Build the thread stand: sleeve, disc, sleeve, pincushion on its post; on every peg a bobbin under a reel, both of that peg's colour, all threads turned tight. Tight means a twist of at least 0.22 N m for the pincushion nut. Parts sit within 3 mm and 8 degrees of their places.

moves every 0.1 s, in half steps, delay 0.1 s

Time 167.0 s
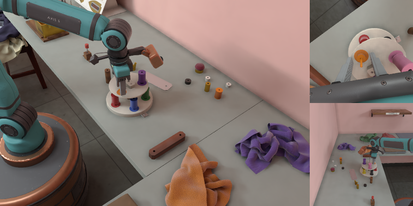C543 R472676461500600500466500594042

R510380503500508500500
R524368506500516500500
R548378512500526500500
R575402517500534500500
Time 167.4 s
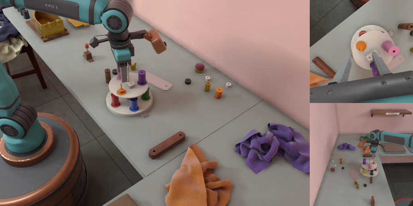C543 R474658461501600500471500596052

R606440522500546500500
R628474527500556500500
R642508530500564500500
R647532530500566500500
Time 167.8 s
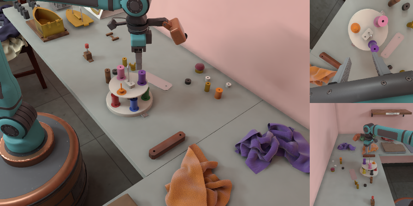C543 R491648465500600500496500600052

R646548532500568500500
R644558531500568500500
R644562531501568498500
R644564531501566498500
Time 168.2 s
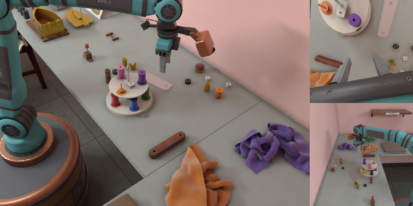C543 R515656469499600500534500594052

R642564530501566498500
R642564530501568498500
R642564532501568498500
R640566531500566500500
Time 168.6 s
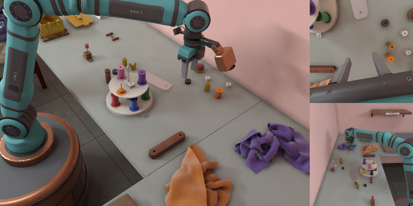C543 R538666474500600500566500575052

R636570529500558500500
R628572527498550499500
R610570524499536497500
R589562520499524497500
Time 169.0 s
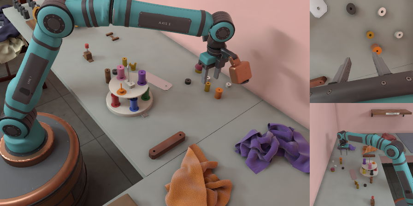C543 R560678479499600500587501550052

R559550513
R535536507
R514522503
hold
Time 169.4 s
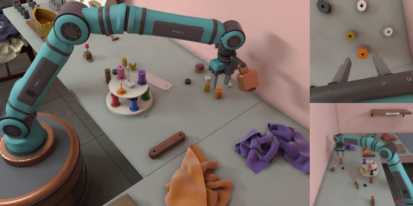C543 R570686481500600500590500543052

hold
hold
hold
R497506501
R497516501
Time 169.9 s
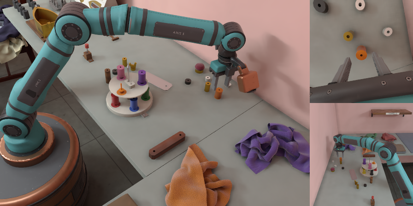C543 R571688481500600500590500543052

R497532501
R497540501
R497538501
R497528501
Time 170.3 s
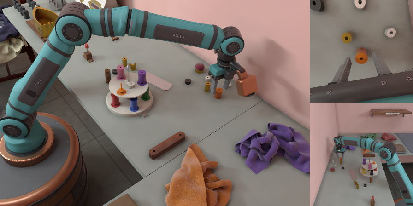C543 R571693481500600500590500543052

R497514501
R498506499500500500460
R498500499500500500460
R498498499500500500460
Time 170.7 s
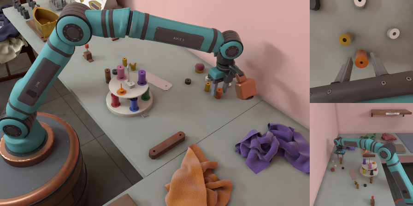C543 R571696481500600500590500544034

R497498501500500500490
R497498501500500500490
R497498501500500500490
R497496501
R497484501
R496466500
R481434497
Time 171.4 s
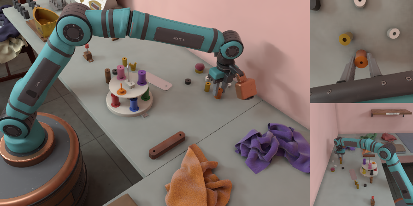C543 R571695481500600500590500543029

R463406494
R432388487
R402386480
R375398475
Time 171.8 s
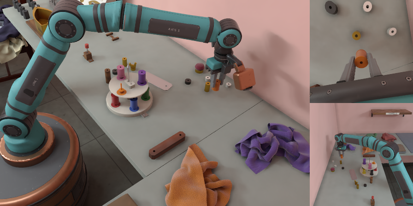C543 R564682480500600500590500543029

R358412473
R348428472
R341440471
R338448469
